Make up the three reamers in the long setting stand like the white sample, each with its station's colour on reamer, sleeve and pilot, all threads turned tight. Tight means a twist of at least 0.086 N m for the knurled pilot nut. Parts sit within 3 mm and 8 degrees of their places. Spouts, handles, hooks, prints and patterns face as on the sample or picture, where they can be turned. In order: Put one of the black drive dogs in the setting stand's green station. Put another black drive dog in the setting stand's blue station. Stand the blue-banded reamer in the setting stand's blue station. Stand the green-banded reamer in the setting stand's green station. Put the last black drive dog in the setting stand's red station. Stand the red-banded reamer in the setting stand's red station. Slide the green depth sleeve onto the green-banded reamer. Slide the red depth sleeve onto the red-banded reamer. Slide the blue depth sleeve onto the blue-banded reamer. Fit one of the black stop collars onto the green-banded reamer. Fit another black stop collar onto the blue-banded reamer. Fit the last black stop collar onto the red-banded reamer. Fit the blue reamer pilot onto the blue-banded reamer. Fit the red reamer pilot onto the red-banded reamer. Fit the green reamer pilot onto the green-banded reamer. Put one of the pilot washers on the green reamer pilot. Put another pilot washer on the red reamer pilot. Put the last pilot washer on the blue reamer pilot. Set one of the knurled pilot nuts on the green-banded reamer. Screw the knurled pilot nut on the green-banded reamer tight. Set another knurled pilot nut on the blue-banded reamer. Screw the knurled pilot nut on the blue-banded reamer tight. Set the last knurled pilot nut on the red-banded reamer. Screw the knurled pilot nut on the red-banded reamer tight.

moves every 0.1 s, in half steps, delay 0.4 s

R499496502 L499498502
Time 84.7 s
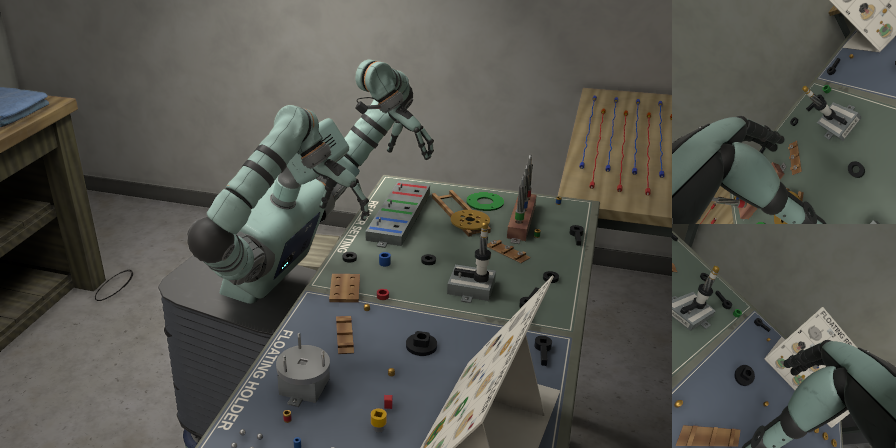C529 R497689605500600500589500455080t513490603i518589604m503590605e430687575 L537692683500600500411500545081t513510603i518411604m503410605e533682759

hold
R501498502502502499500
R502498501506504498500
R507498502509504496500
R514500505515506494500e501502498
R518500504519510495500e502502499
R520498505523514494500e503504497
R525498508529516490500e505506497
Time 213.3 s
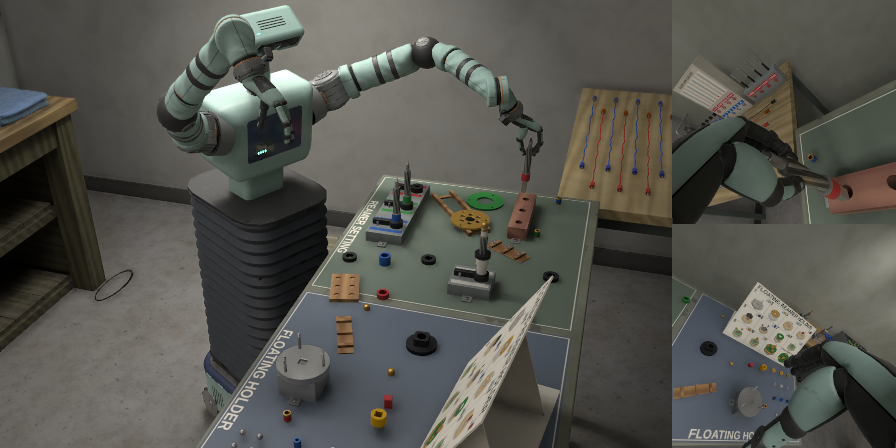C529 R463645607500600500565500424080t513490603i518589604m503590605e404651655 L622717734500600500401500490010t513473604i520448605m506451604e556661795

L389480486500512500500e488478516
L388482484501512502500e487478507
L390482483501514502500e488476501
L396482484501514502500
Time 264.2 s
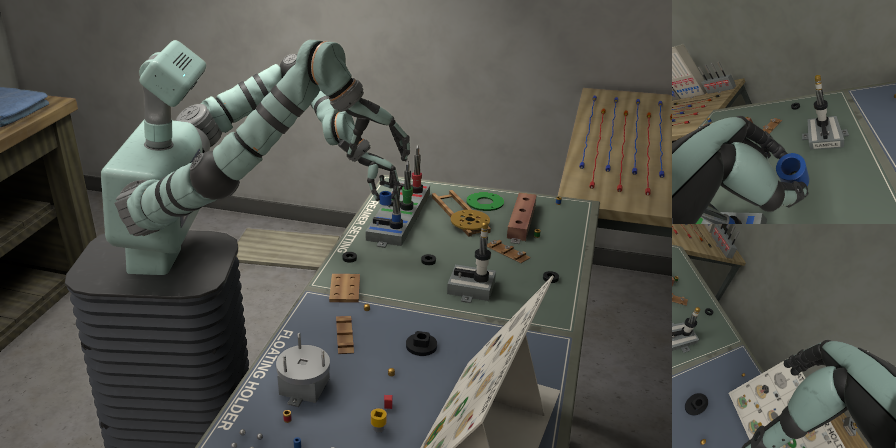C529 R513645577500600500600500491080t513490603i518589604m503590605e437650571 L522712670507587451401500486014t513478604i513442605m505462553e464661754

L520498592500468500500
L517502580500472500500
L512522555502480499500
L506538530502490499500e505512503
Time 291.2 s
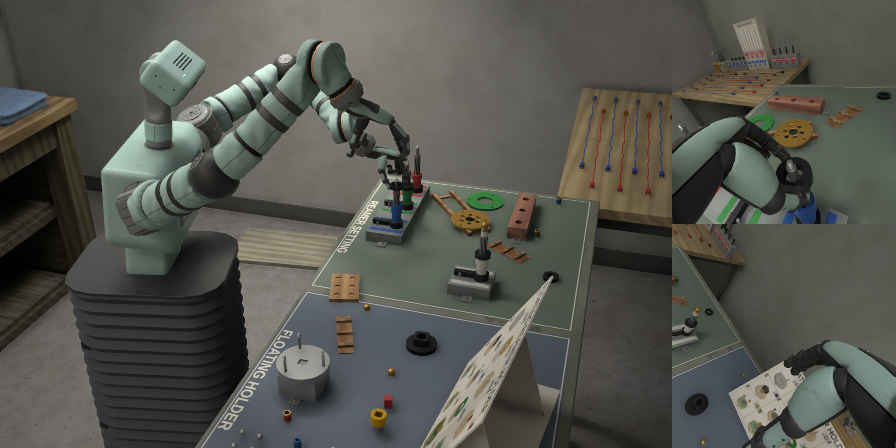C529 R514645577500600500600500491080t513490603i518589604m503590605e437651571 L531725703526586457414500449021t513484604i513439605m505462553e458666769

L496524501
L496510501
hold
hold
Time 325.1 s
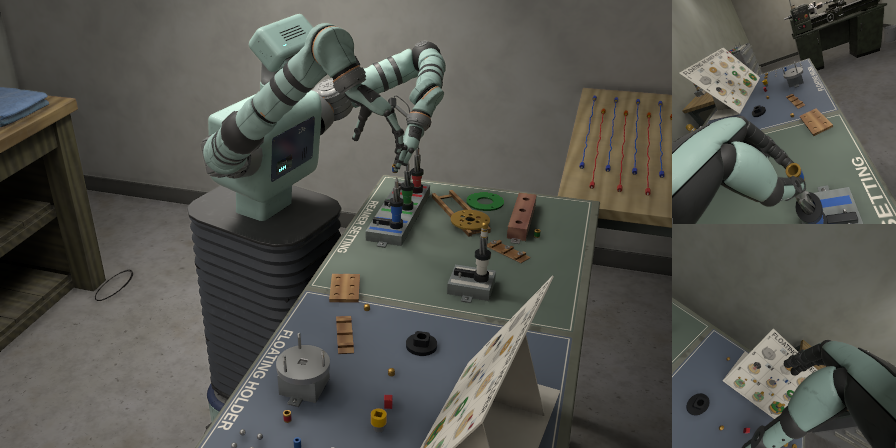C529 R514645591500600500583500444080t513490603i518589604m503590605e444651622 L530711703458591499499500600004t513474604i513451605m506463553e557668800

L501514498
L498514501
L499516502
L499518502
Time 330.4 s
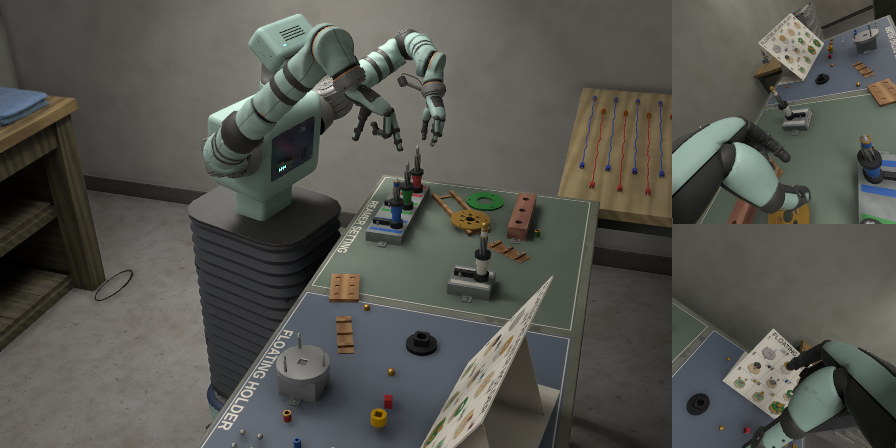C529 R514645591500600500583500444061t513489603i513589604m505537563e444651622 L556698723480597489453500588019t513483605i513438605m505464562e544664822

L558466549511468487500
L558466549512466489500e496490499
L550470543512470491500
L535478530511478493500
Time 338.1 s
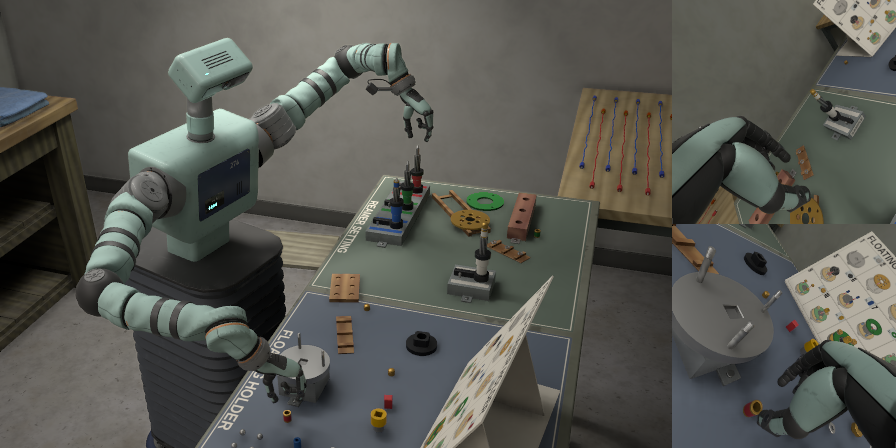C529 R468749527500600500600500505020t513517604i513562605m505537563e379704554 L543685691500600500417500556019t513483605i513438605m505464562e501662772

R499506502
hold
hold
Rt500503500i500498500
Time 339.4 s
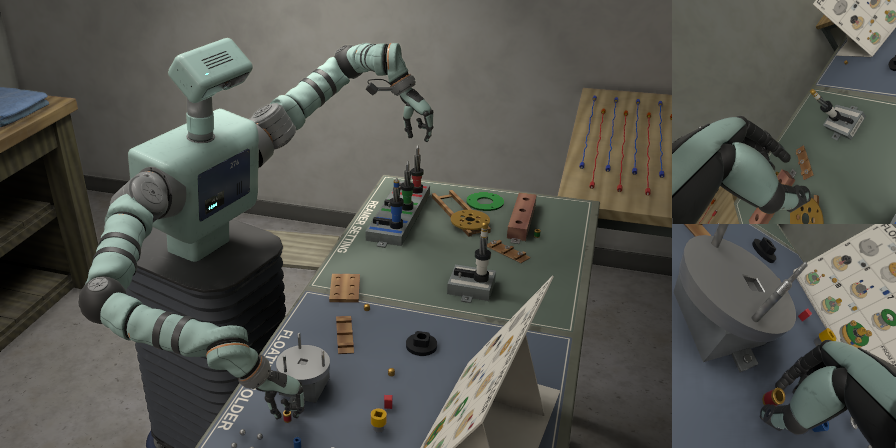C529 R467758527500600500600500505010t513523604i513554605m505537563e379708555 L543685691500600500417500556019t513483605i513438605m505464562e501662772

Rt500504499i501496498m500500499
Rt501508498i501492497m500500497
Ri501493497
Rt501509498m500500497
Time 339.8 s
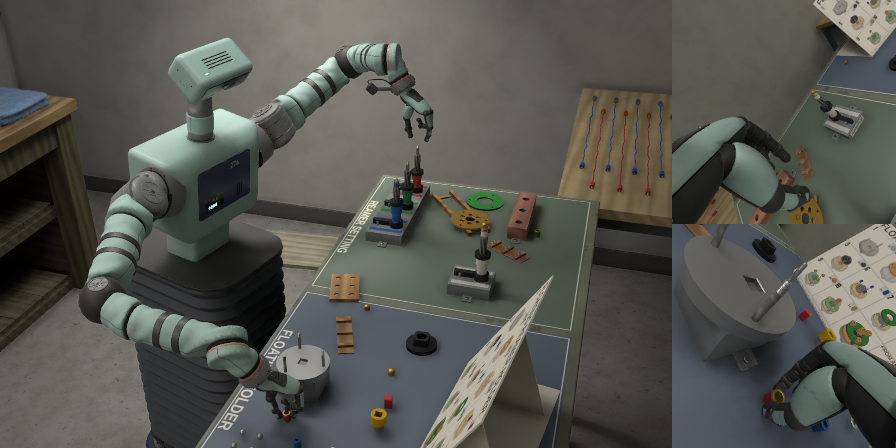C529 R467758527500600500600500505006t513525605i513550606m505537563e379708555 L543685691500600500417500557019t513483605i513438605m505464562e501662772

Rm500500497
hold
Ri501493498m500500497
hold
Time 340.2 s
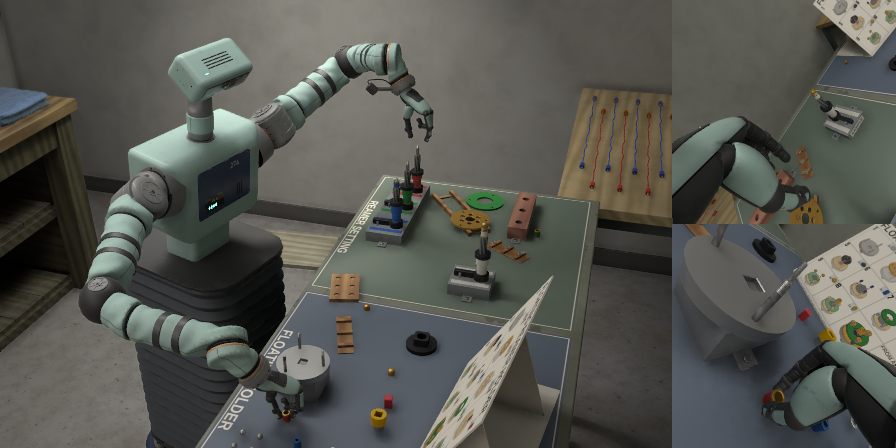C529 R467759527500600500600500505005t513526604i513549605m505537560e379708555 L543685691500600500417500556019t513483605i513438605m505464562e501662772

R498496501
R498494501m500500498
hold
hold
Rm500500498
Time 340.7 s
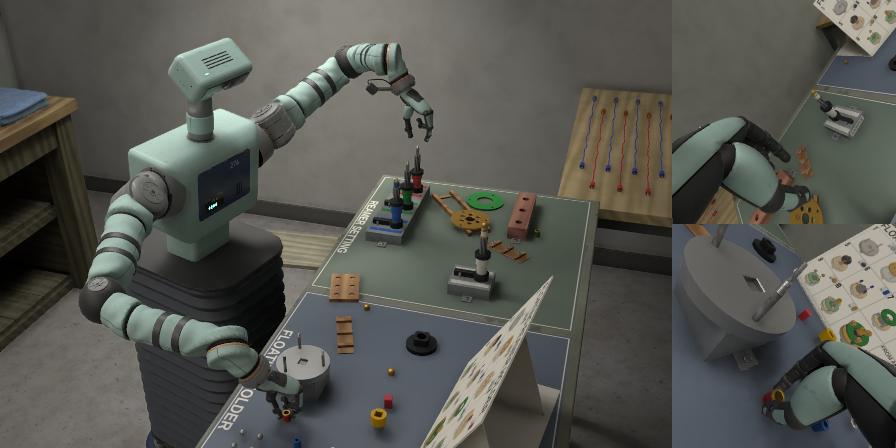C529 R467758527500600500600500505004t513526604i513550605m506537556e379708555 L543685691500600500417500556019t513483605i513438605m505464562e501662772

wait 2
R499484502
R499466502
R499440502
R499420502
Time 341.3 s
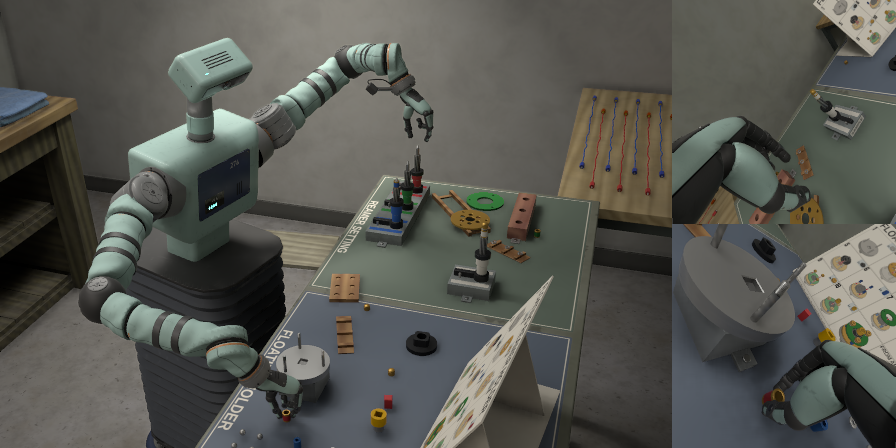C529 R467758527500600500600500505004t513526604i513550605m506537554e379708555 L543685691500600500417500556019t513483605i513438605m505464562e501662772

R499412502
R498410501
R498410501
R499410502
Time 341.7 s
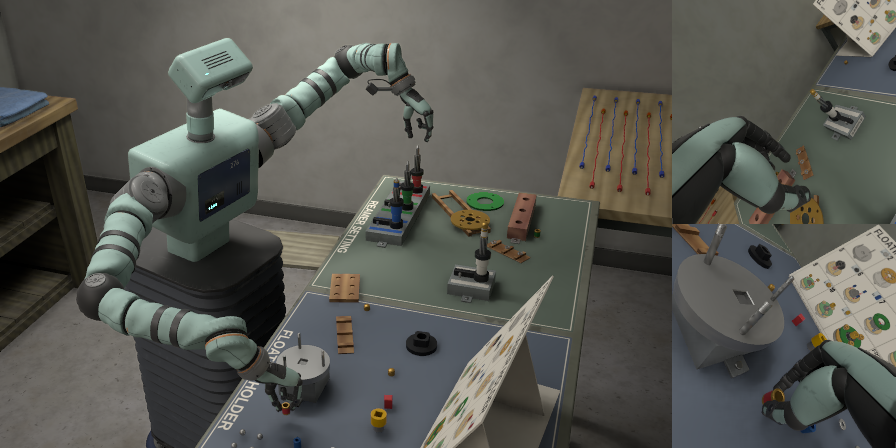C529 R467749527500600500600500505004t513526604i513550605m506537553e378703554 L543685691500600500417500556019t513483605i513438605m505464562e501662772

R501410510
R502414522
R507426550500498500500
R512442577500496500500
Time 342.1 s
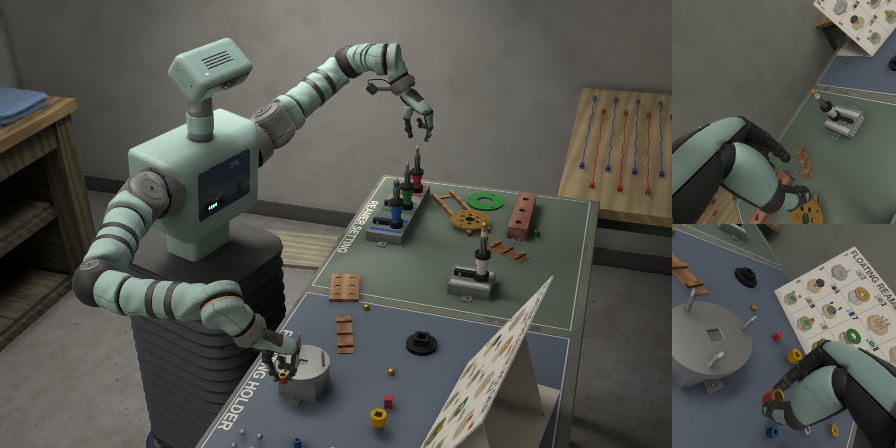C529 R467732527500600500600500505004t513526604i513550605m506537553e378697554 L543685691500600500417500556019t513483605i513438605m505464562e501662772

R514466593502496499500
R514486602502494499500e494486502
R515494606
R515498606500494500500
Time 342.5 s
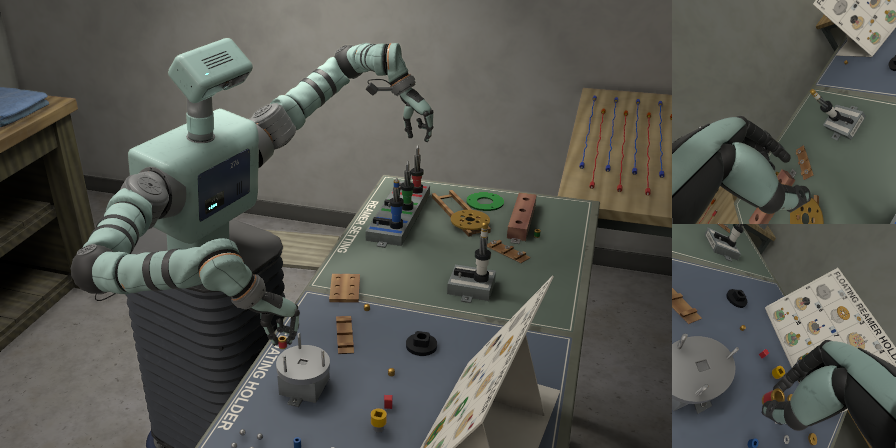C529 R469713535500600500600501506004t513526604i513550605m506537553e379688554 L543685691500600500417500556019t513483605i513438605m505464562e501662772

R515498606502494499500
R515498606502494499500
R515498604502494499500
R515498597502494499500
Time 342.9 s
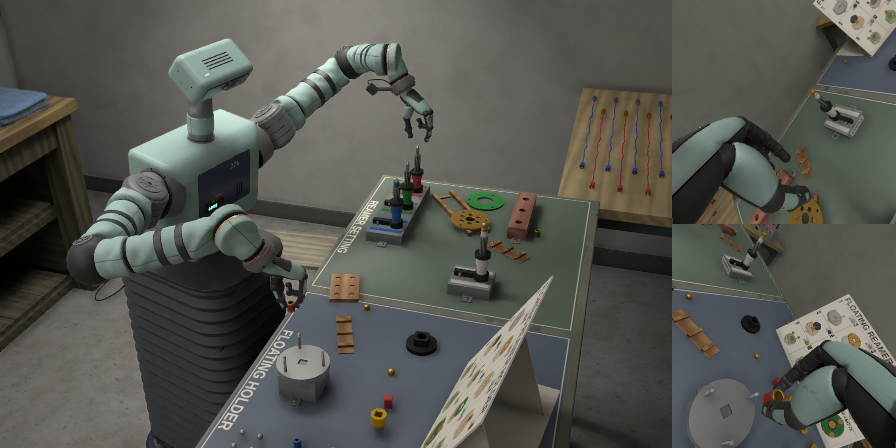C529 R472710557500600499600501509004t513526604i513550605m506537553e379685554 L543685691500600500417500556019t513483605i513438605m505464562e501662772

R511496574
R506496548
R500498525500498500500
hold
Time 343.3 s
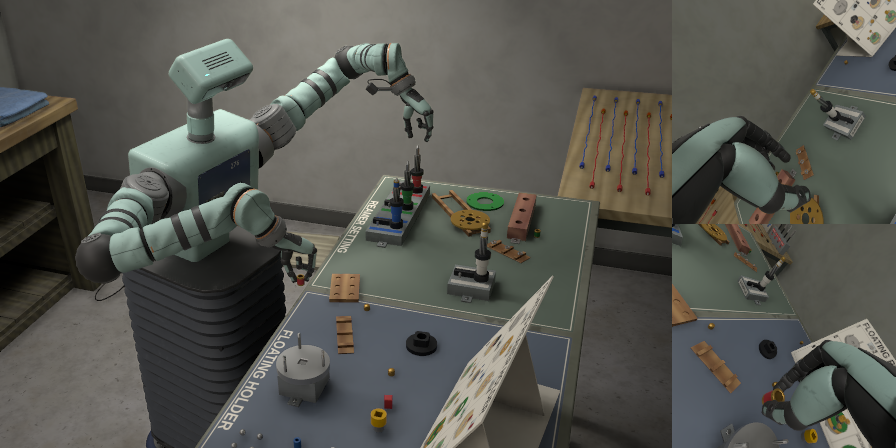C529 R475711579500600500599500513004t513526604i513550605m506537553e386684554 L543685691500600500417500556019t513483605i513438605m505464562e501662772

hold
R498498501502500499500
R498498501
B501501505
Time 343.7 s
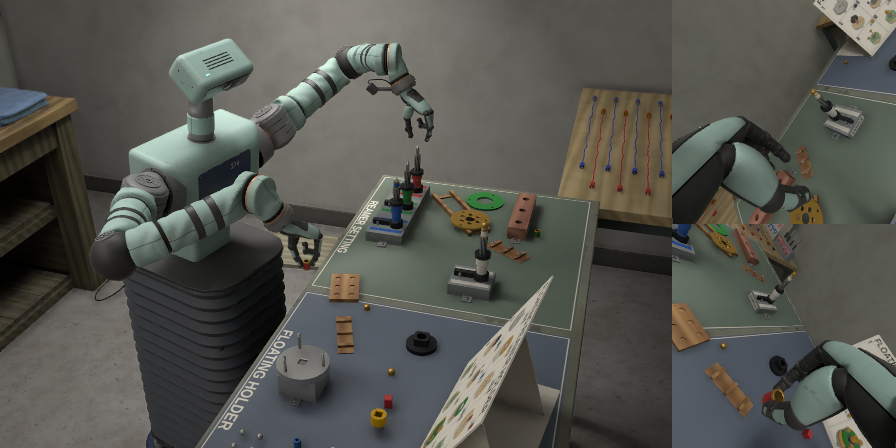C529 R477711588499600499599501515004t513526604i513550605m506537553e389683554 L544685691500600500417500556019t513483605i513438605m505464562e501662772

B503504513
B505507523
B507511532
B509513541
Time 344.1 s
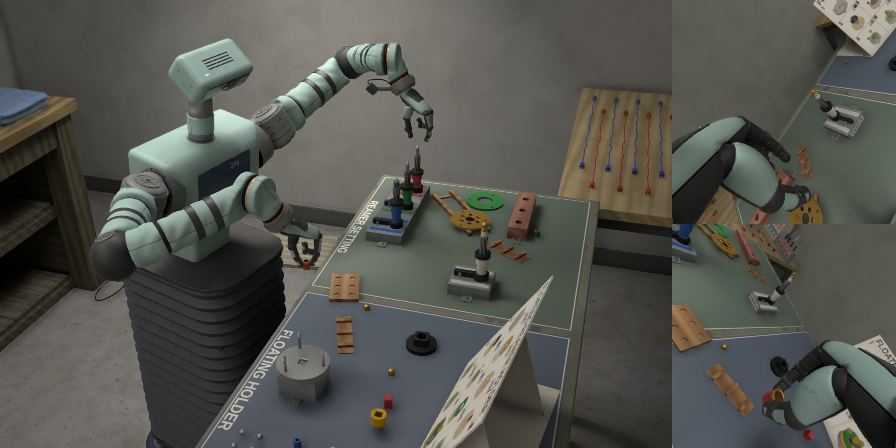C529 R477711588500600500599500515004t513526604i513550605m506537553e390684554 L543685691500600500417500556019t513483605i513438605m505464562e501662773

B510516549
B511518556
B513521562
B514522568
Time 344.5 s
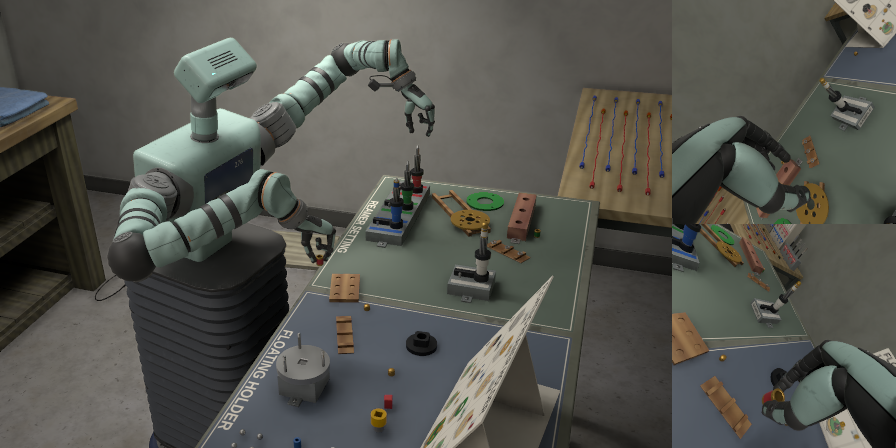C529 R486711594500600501598500521004t513526604i513550605m506537553e401684555 L546684701500600500414500551019t513483605i513438605m505464562e499662780

B514524573
B515525577
B516526579
R497496503499500498500 B516526580
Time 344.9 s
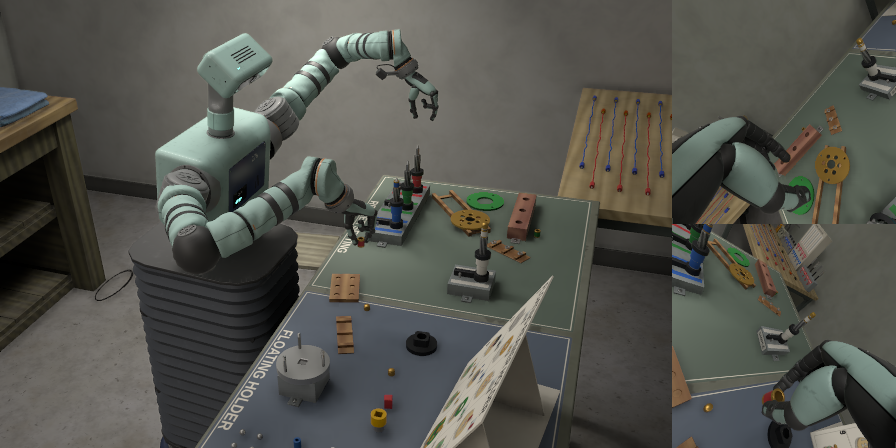C529 R512711617500600500592500540004t513526604i513550605m506537553e441684563 L550684733500600500406500533019t513483605i513438605m505464562e487662804

B516526580
B515526579
B515526577
B515525574
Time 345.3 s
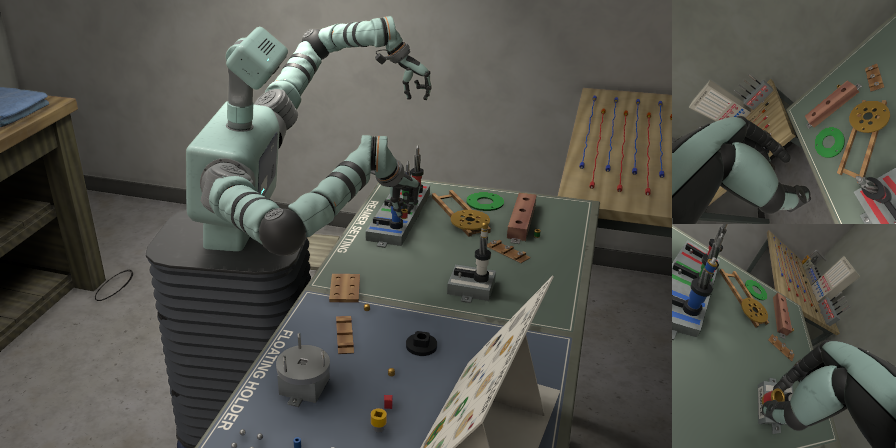C529 R538711651500600500580500560004t513526604i513550605m506537553e481684582 L547685773500600500401500510019t513483605i513438605m505464562e468662827

B514523569
B513521564
B511519558
B510516551
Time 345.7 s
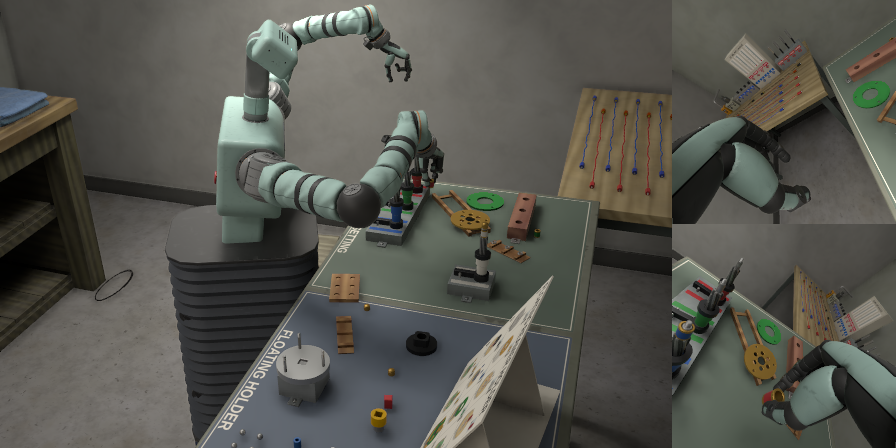C529 R554711690500600500563500578004t513526604i513550605m506537553e515684609 L534685811500600500401500486019t513483605i513438605m505464562e445662845

R497496495 B509513543
B507511535
B505508526
B504505516
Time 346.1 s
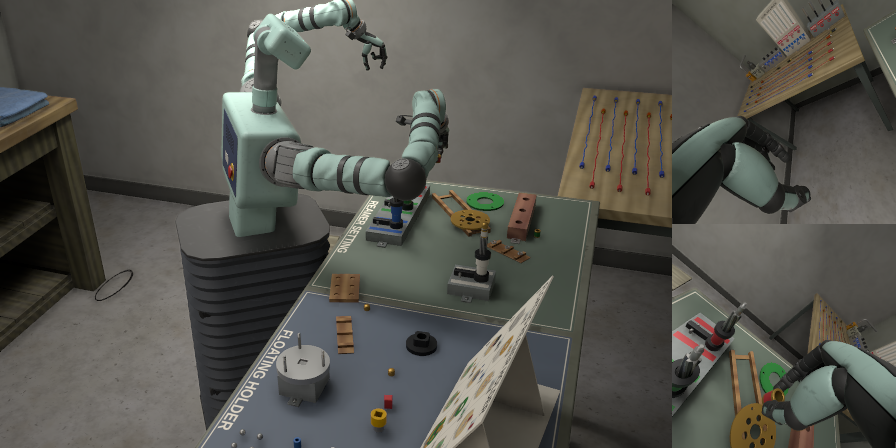C529 R560711724500600500547500588004t513526604i513550605m506537553e536684635 L518685839500600500405500468019t513483605i513438605m505464562e425662854

B502502507
hold
hold
hold
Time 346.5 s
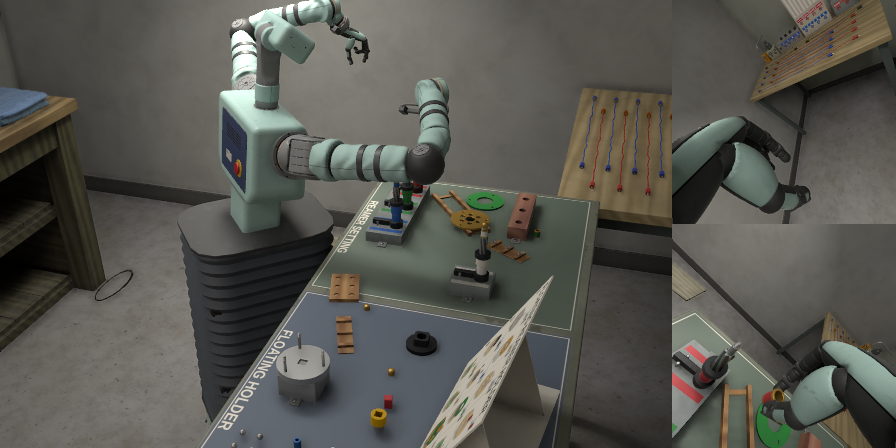C529 R560711741500600500538500592004t513526604i513550605m506537553e544684648 L507685851500600500409500459019t513483605i513438605m505464562e415662857

hold
hold
R490474509500498500500
R478452520500494500500
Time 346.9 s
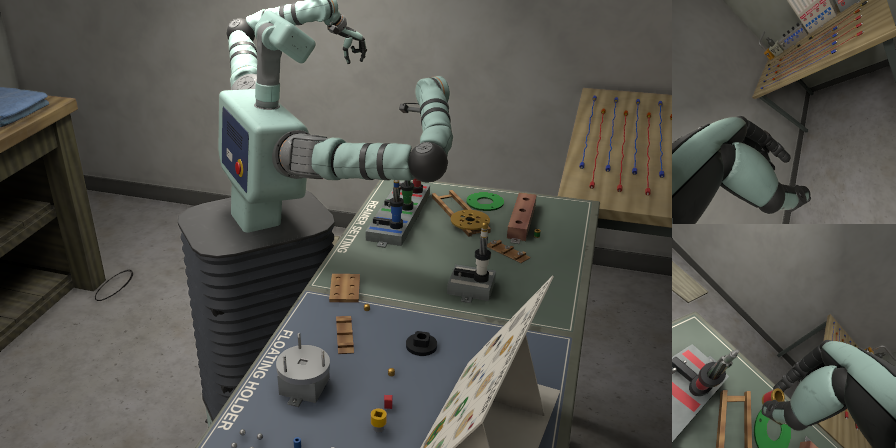C529 R560711742500600500538500593004t513526604i513550605m506537553e544684649 L506685851500600500409500458019t513483605i513438605m505464562e415662857

R459464542500488500500
R445490558500484500500
R453520550500488500500
R471540530500492500500
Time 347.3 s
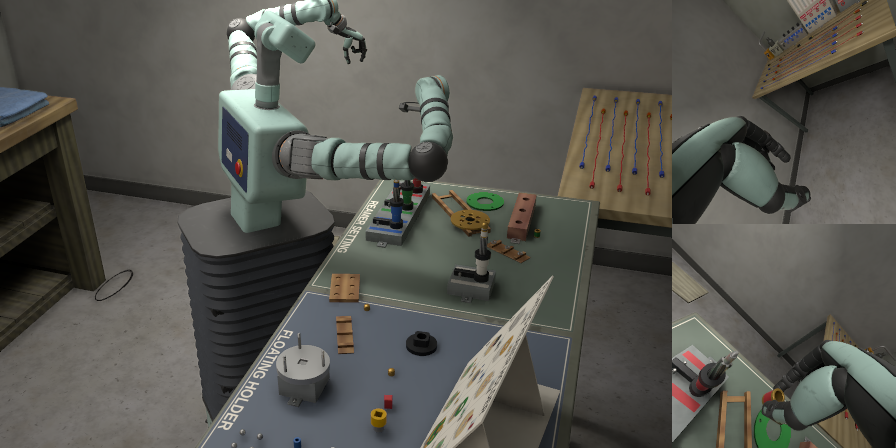C529 R559707743500600500537500593004t513526604i513550605m506537553e545681651 L507685852500600500409500458019t513483605i513438605m505464562e415662857

R486530510
hold
hold
hold
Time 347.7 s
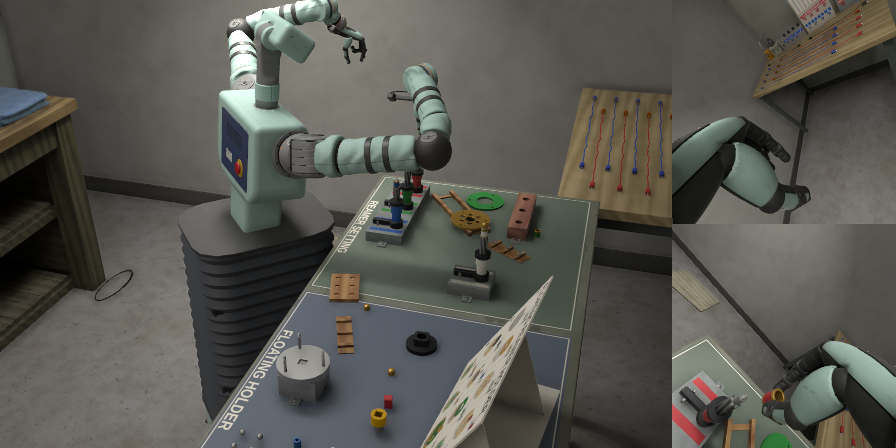C529 R550708754500600499528501596004t513526604i513550605m506537553e549683660 L506685852500600500409500458019t513483605i513438605m505464562e415662857

R498502501
R501510502
R500512500
R498510501
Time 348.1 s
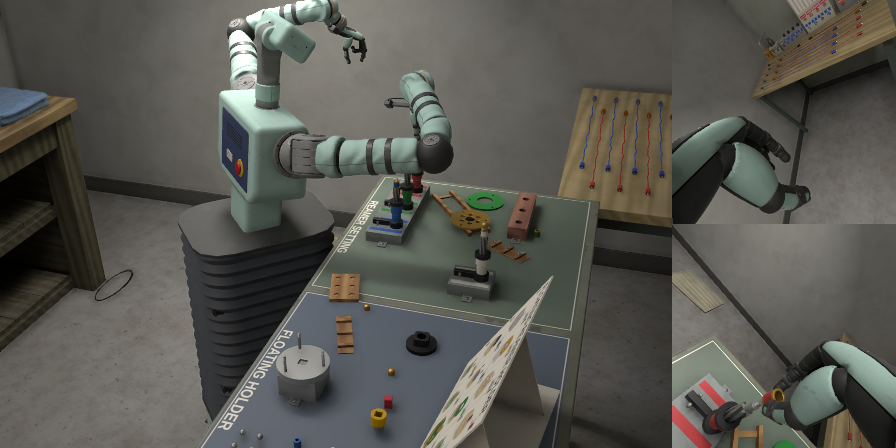C529 R549711754500600500527500596004t513526604i513550605m506537553e549684660 L506685851500600500409500458019t513483605i513438605m505464562e415662857

R498512499
R498516499
R499516498
R499516498
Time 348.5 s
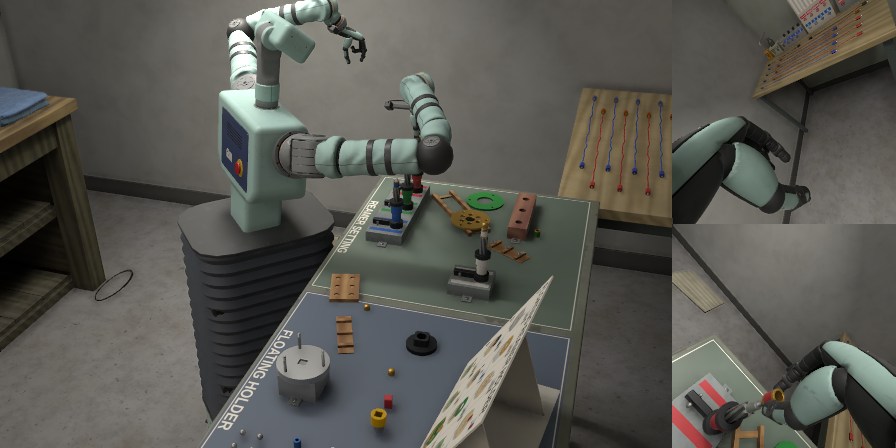C529 R549713755500600500527500596004t513526604i513550605m506537553e549685661 L506685852500600500409500458019t513483605i513438605m505464562e415662857

R498518499
R497518497
R499514496
R499508498
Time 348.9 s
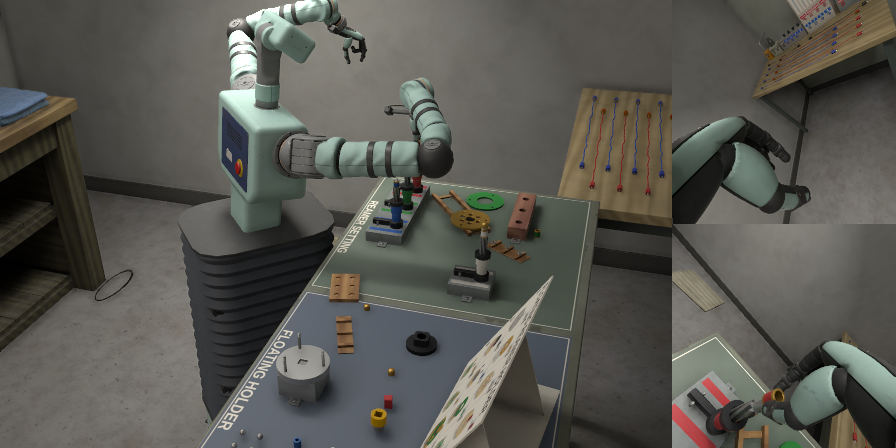C529 R549717755500600500527500596004t513526604i513550605m506537553e549688660 L506685852500600500409500458019t513483605i513438605m505464562e415662857

R498502499
hold
hold
R499498498t500506498i501495499
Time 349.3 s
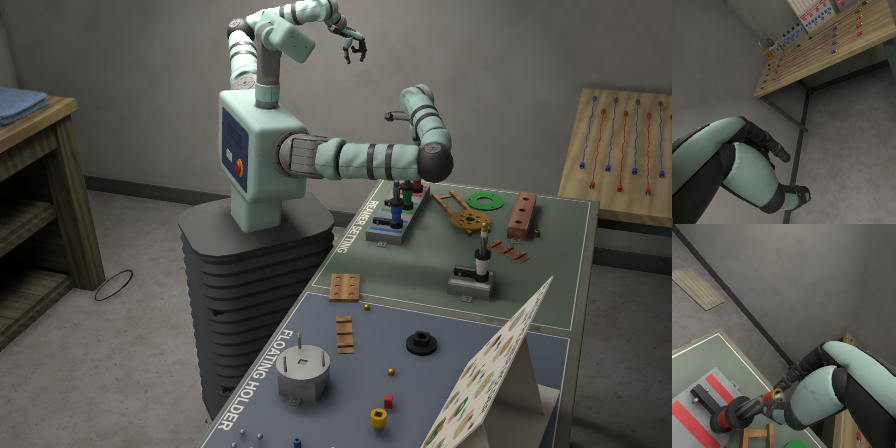C529 R549721755500600500527500596004t513526604i513550605m506537553e549690660 L506685852500600500409500458019t513483605i513438605m505464562e415662857

Rt500502500i500498500
Rt500499500i500501500
Rt500498500
Rt500498500i500502500
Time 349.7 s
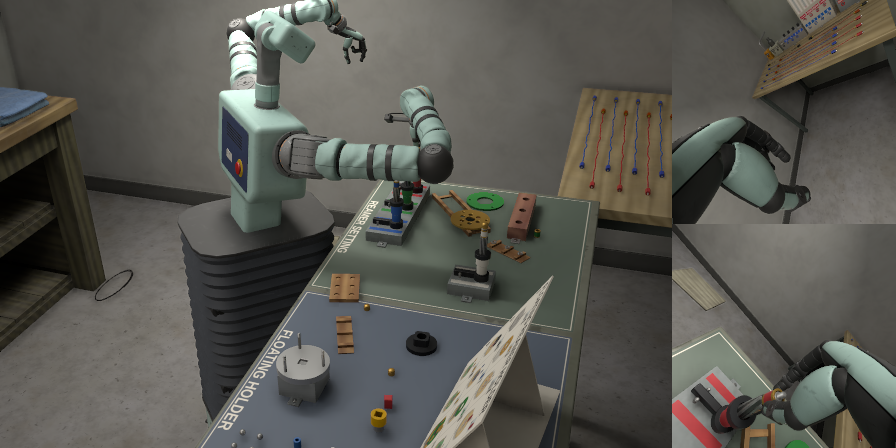C529 R549722755500600500527500596004t513526604i513550605m506537553e549690660 L506685852500600500409500458019t513483605i513438605m505464562e415662857

Rt500498500i500502500
Rt500495500i500506500m500500501
Rt500493500i500509500m500499504
hold
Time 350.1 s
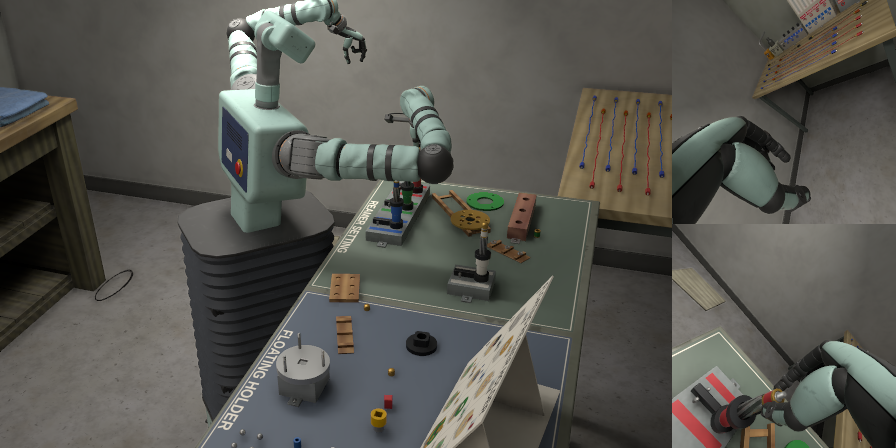C529 R549722755500600500527500596007t513524605i513551605m506537553e549690660 L506685852500600500409500458019t513483605i513438605m505464562e415662857

Rm500500505
Rm500500505
Rm500500505
R498494499
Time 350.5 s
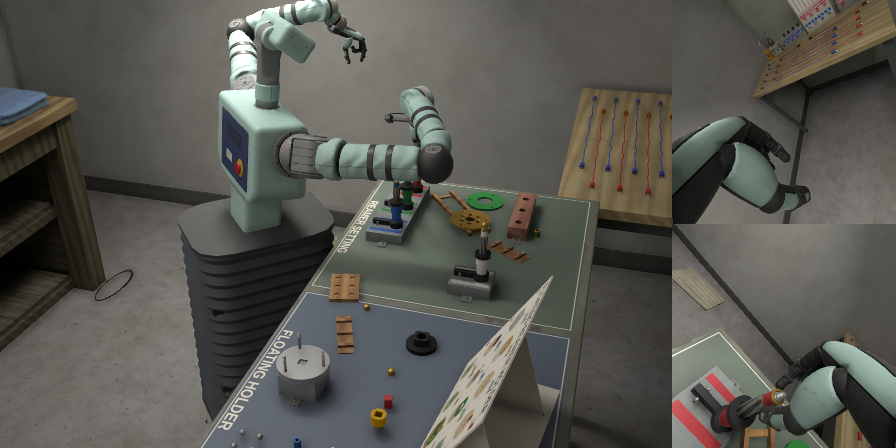C529 R549722755500600500527500596017t513518605i513559606m506536556e549690660 L506685852500600500409500458019t513483605i513438605m505464562e415662857

R498480499
R499462496
R504452493
R515456486500502500500
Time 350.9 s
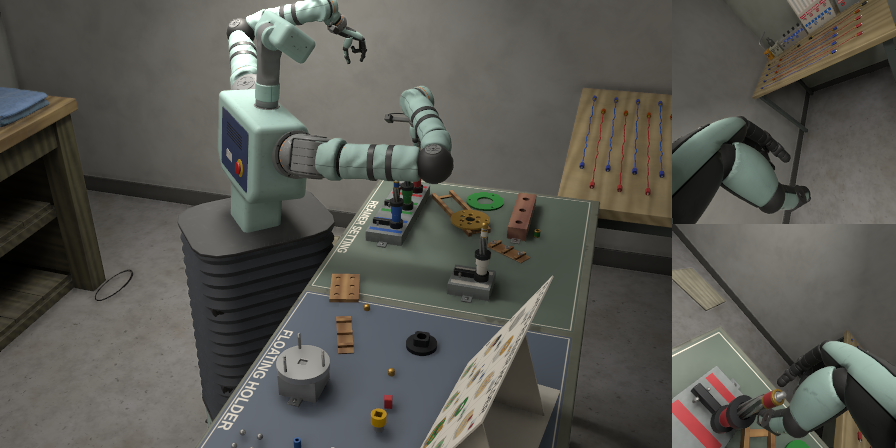C529 R549722755500600500527500596019t513517605i513561606m506536561e549690660 L506685852500600500409500458019t513483605i513438605m505464562e415662857

R537484468500506500500
R559514449500510500500
R573530439500512500500
R578532436502514499500
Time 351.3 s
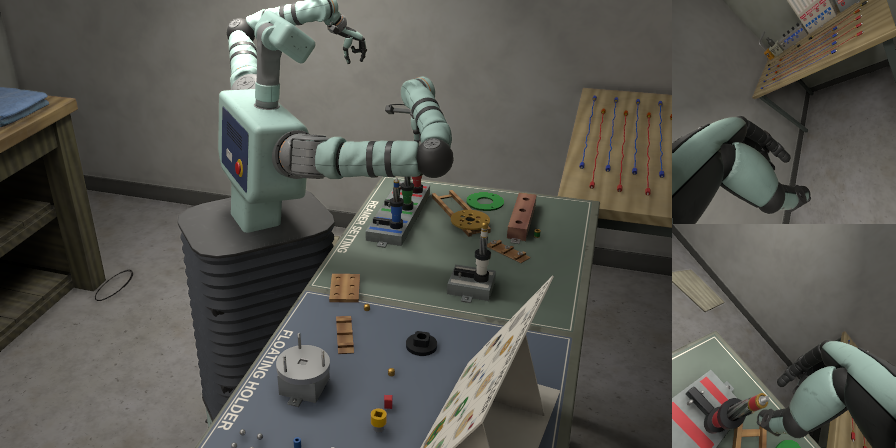C529 R550714754500600500527500596019t513517605i513561606m506536562e549686660 L506685852500600500409500458019t513483605i513438605m505464562e415662857

R580534435500514500500
R580534435499512498500
R578534436499512498500
R578534436499514498500
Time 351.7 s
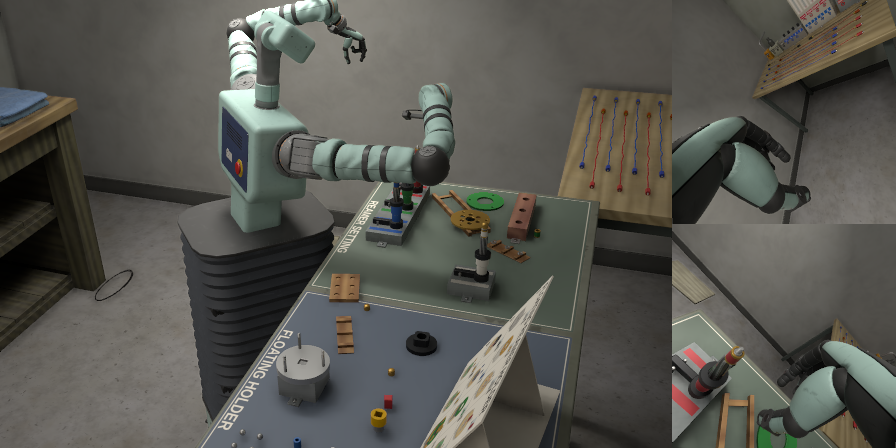C529 R566718742500600500536500593019t513517605i513561606m506536562e545688649 L507685852500600500409500458019t513483605i513438605m505464562e415662857

R578534436499514498500
R578534436500514500500
R578532436500514500500
R578534436498512499500
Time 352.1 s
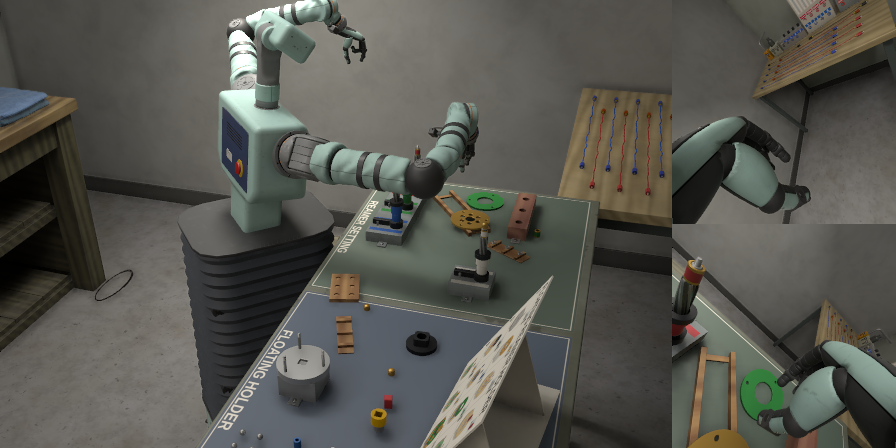C529 R584727728500600500545500590019t513517605i513561606m506536562e541692642 L506685851500600500409500458019t513483605i513438605m505464562e415662857

R579534438499512498500
R579534438499514498500
R579532438499514498500
R574530441499512498500
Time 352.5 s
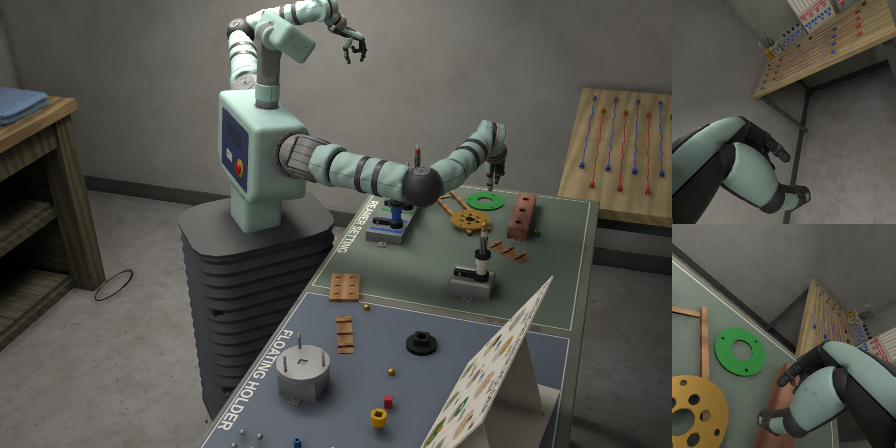C529 R602735714499600500553500585019t513517605i513561606m506536562e541696641 L507685851500600500409500458019t513483605i513438605m505464562e415662857

R557524456499510498500
R536514472498506499500
R515504488
R501496498499502498500
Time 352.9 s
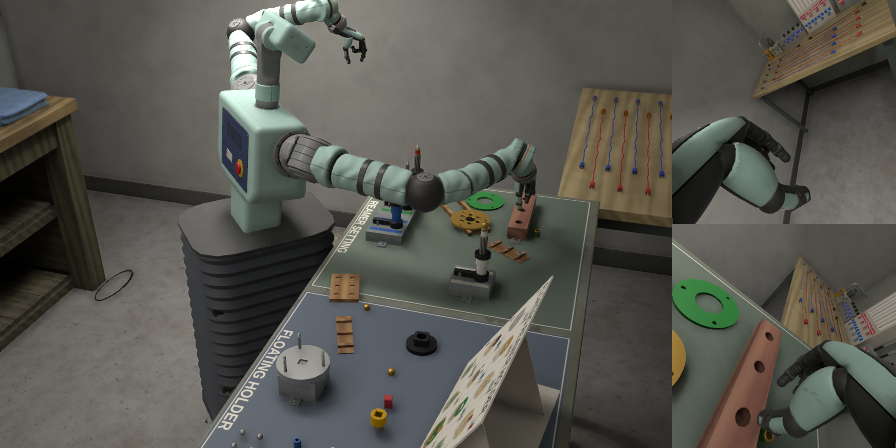C529 R620743700499600501561500579019t513517605i513561606m506536562e543702646 L507685851500600500409500458019t513483605i513438605m505464562e415662857

hold
R498496501
hold
hold
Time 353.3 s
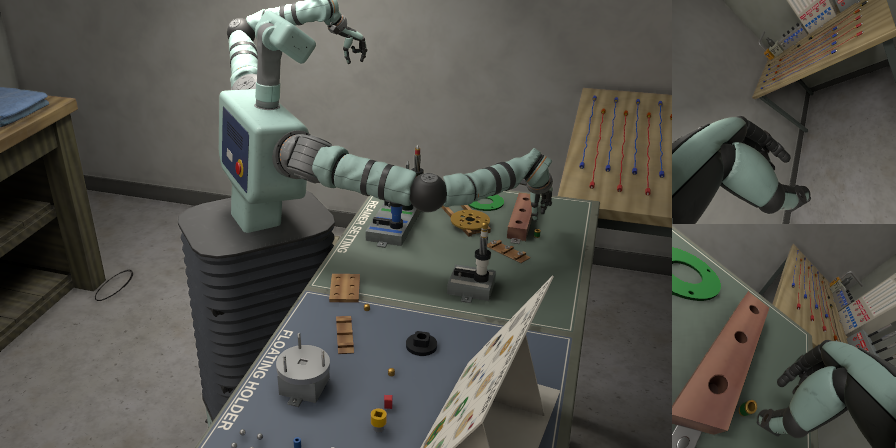C529 R625745697500600500563500577019t513517605i513561606m506536562e545703649 L507685851500600500409500458019t513483605i513438605m505464562e415662857

hold
hold
R496508501
R496522501
R498532499
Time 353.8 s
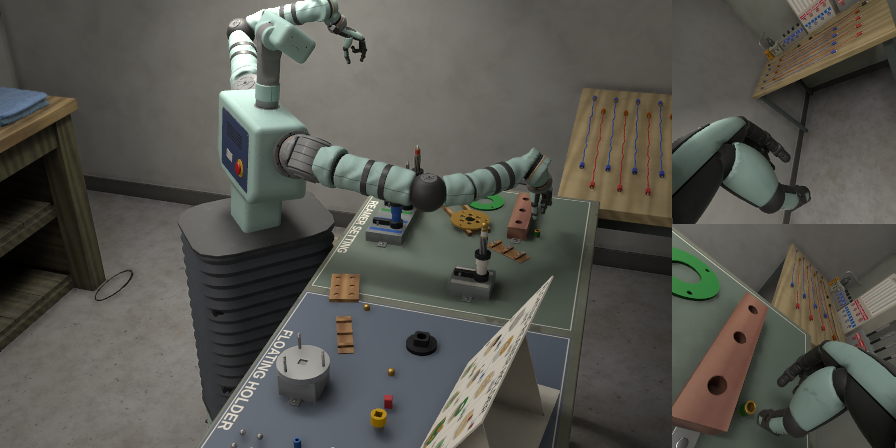C529 R625745697500600500563500577019t513517605i513561606m506536562e545703649 L507685851500600500409500458019t513483605i513438605m505464562e415662857

R498538499
R498538499
R498530501
R498522501
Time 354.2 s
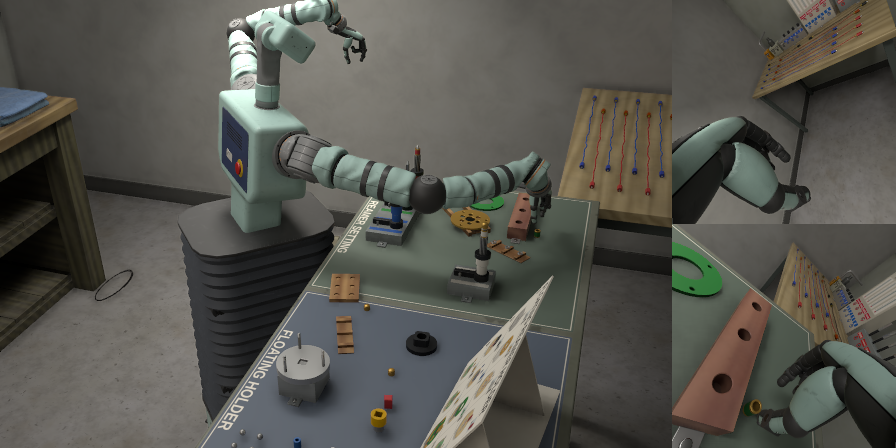C529 R625750697500600500563500577019t513517605i513561606m506536562e545705650 L506685851500600500409500458019t513483605i513438605m505464562e415662857

R498514499
R496506499
hold
hold
